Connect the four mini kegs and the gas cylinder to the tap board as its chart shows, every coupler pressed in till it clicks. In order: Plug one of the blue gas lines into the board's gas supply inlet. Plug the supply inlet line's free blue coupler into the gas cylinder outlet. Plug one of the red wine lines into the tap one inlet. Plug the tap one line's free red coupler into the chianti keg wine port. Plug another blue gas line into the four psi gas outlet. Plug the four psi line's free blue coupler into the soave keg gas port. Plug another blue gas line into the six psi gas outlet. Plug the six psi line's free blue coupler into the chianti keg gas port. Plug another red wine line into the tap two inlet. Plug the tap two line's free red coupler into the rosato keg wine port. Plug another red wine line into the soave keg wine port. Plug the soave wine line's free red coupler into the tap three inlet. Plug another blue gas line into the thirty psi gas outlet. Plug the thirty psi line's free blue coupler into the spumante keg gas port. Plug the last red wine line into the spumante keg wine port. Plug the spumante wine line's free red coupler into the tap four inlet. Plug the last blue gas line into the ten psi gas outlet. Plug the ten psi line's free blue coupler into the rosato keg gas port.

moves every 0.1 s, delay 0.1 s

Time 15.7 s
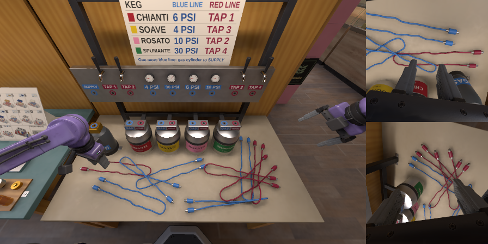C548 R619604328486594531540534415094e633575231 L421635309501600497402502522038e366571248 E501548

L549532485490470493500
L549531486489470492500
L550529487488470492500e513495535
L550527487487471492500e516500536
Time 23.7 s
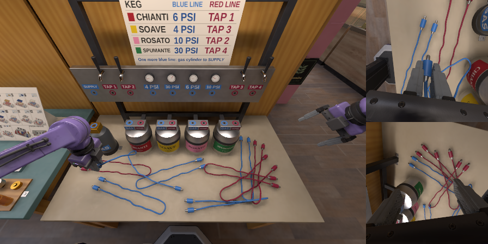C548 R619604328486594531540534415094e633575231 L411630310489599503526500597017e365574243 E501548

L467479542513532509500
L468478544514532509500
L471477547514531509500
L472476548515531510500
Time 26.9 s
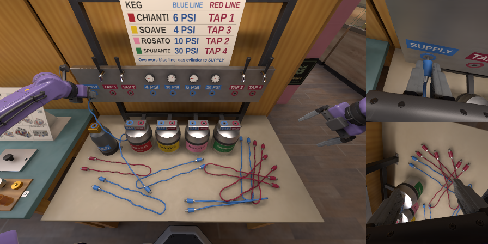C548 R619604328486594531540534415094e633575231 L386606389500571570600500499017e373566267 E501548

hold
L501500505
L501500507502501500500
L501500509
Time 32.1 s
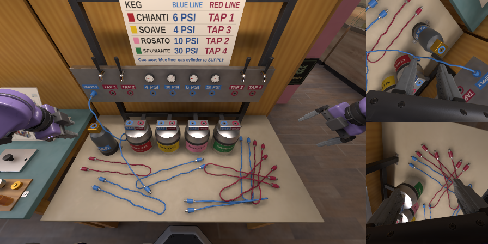C548 R618604328486594531540534415094e633575231 L398602327491589544447458574038e364578232 E501548

L519521483495467483500
L520524484494467484500
L521525485494467484500
L523527485493467485500
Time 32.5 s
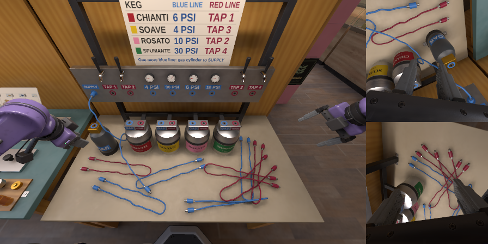C548 R619604328486594531540534415094e633575231 L405611321493594535415476547038e364578233 E501548

L525528486492467485500
L527530486491468486500
L528532488490468486500
L530533488488469487500
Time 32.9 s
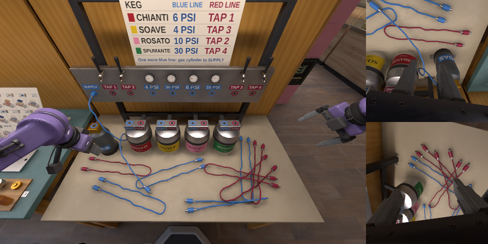C548 R619604328486594531540534415094e633575231 L414622316498597523401496509038e364576237 E501548

L531535489487469487500
L532537489485470488500
L534539490484471488500
L535539490483473489500e506497533
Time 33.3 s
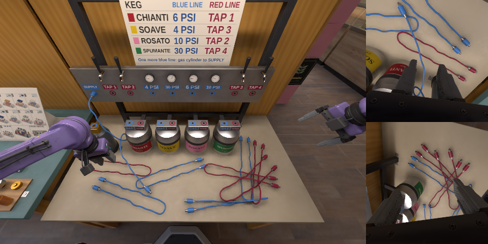C548 R619604328486594531540534415094e633575231 L426635312508600506405509471038e366572247 E501548

L536541491482474489500
L537543491480475489500
L537545491479476490500
L533544492480479491500
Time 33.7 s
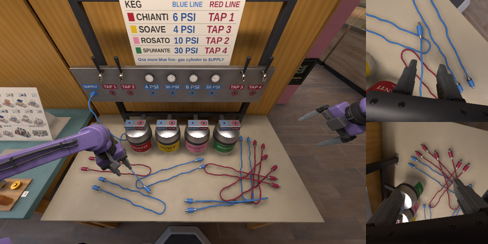C548 R619603328486594531540534415094e633575231 L439650308522597486421509440038e370572261 E501548

L528541492482483492500
L521535494486487493500
L515528494490491495500e509513515
L508519496494495497500
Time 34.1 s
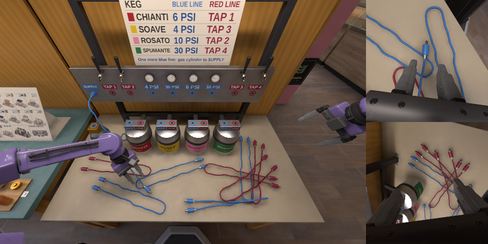C548 R618604328486594531540534415094e633575231 L447663306532591472432502426038e374575270 E501548

hold
hold
hold
L500500501500500500500
hold
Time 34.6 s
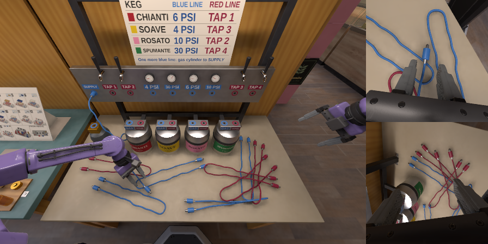C548 R618604328486594531540534415094e633575231 L449666305535589470435500424038e375577272 E501548

L502503499
L505507496501500501500
L509515492502499502500
L513522491504499504500
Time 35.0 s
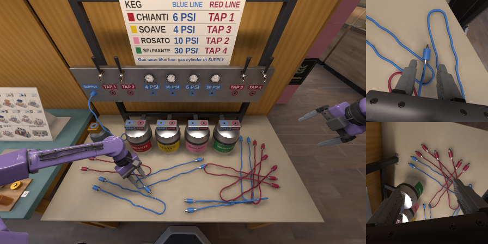C548 R619604328486594531540534415094e633575231 L450668305534589470435500424038e376578273 E501548

L513525491504499505500
L511524492504499504500e508508510
L507521495e506508507
L504517496e504508504
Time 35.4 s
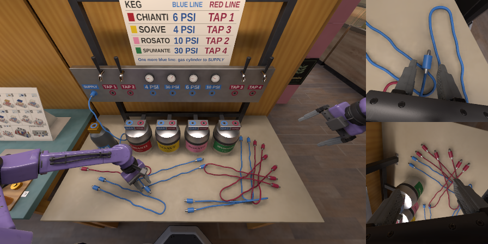C548 R618604328486594531540534415094e633575231 L454677301530592475436500423038e379581277 E501548

L502512499e503506503
L500508499
L500505500
hold
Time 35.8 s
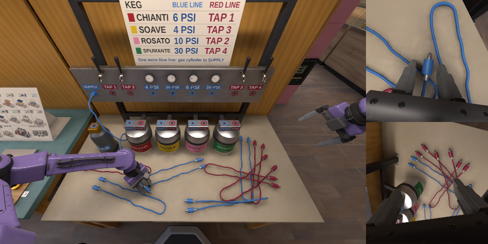C548 R619604328486594531540534415094e633575231 L455681301530592475436500423038e380583278 E501548

hold
L500500500500500501462
hold
hold
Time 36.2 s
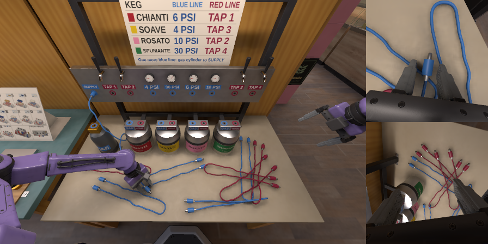C548 R619604328486594531540534415094e633575231 L455682301529592475436500423021e381583278 E501548

hold
hold
hold
L498492500
L496484501501501499500
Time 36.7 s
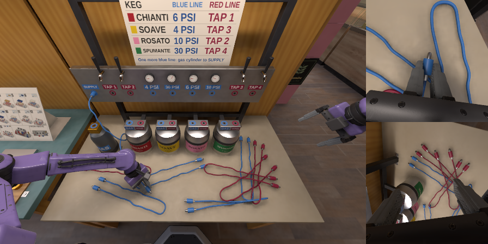C548 R619604328486594531540534415094e633575231 L455681301529592475436500423017e380582278 E501548

L487477506505503498500
L476476512510506496500
L461482519516510495500
L450490524521514494500
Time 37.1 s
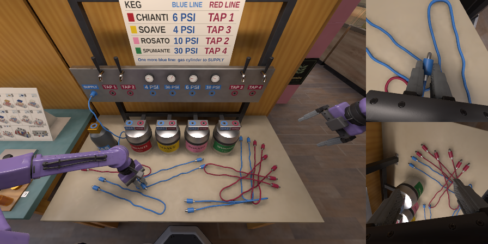C548 R618604328486594531540534415094e633575231 L449674304531593482432508427017e376579273 E501548

L445494527524517495500
L444492528525518496500
L447486528526519498500
L449481528527519499500
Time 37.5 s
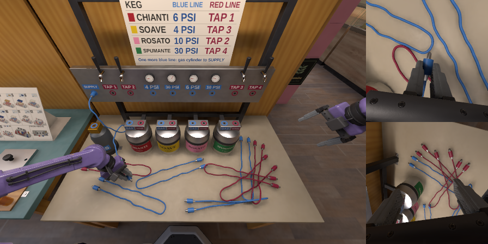C548 R619604328486594531540534415094e633575231 L428670315536593505419534452017e367578251 E501548

L453475529527519501500
L456469530527518503500
L461463531528517504500
L464459532528516505500
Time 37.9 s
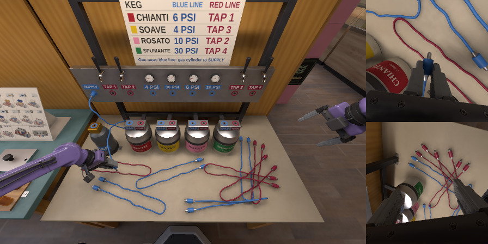C548 R619604328486594531540534415094e633575231 L411659326538588528411543485017e364578237 E501548

L467456533528514506500
L469453534528513507500e499499481
L471451535529511508500
L473451536529510509500
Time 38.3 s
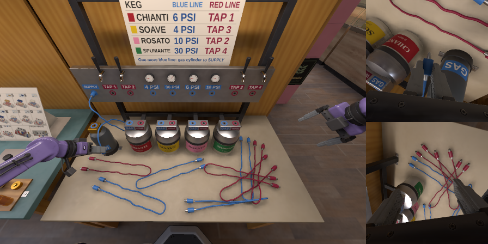C548 R619604328486594531540534415094e633575231 L400642338537577551407535515017e364578230 E501548

L475450538529508510500
L478451539529506511500
L481458538527504510500
L485467535524503509500
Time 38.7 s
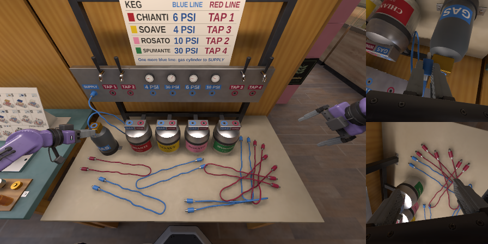C548 R619604328486594531540534415094e633575231 L391625351534560573406514532017e364578229 E501548

L489480529519501507500
L493490522514500506500
L497497513
hold
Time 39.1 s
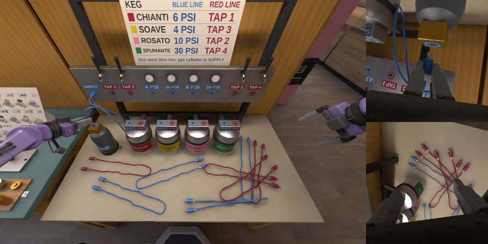C548 R619604328486594531540534415094e633575231 L388619360531548582406501535017e364578232 E501548

hold
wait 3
L501500500
hold
L501500500
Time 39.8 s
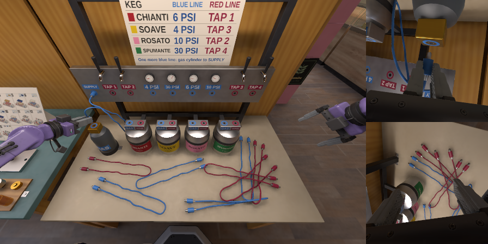C548 R619604328486594531540534415094e633575231 L388620360530547583406500534017e364578233 E501548

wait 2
L501504501501501500500
L501508501
L501510501
L500510500
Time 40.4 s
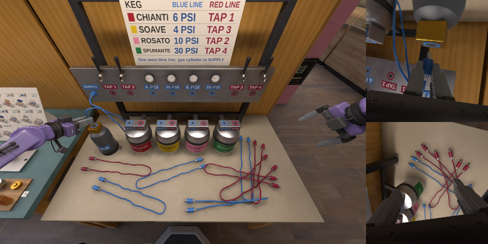C548 R619604328486594531540534415094e633575231 L388621361531547583406500535017e364578233 E501548

L500508500
L500506500
L500505500
L500506500
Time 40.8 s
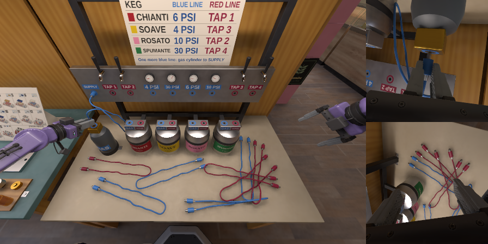C548 R619604328486594531540534415094e633575231 L388624361531546583406500535017e364578234 E501548

L500506500500500500500
hold
hold
hold
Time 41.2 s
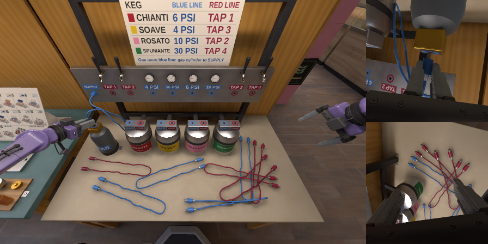C548 R618604328486594531540534415094e633575231 L388624361531545584406499535017e364578235 E501548

L500502500
L500499501
L500498502
L501497503
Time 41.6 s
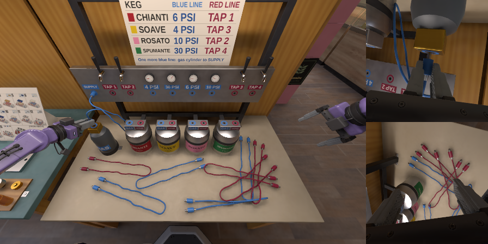C548 R618604328486594531540534415094e633575231 L388624361531546583406500535017e364578234 E501548

L501498502
L501500501
L500502500
L500504500
